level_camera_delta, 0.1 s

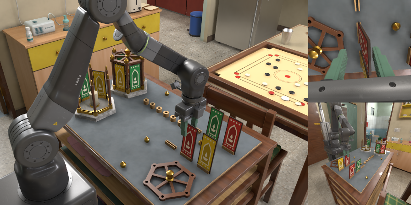R 127 682 856, -1 100 0, 74 0 67, 42. Base. Camera 830, 0 55 83, 100 0 0

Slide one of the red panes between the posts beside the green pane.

R499502499 B500500500
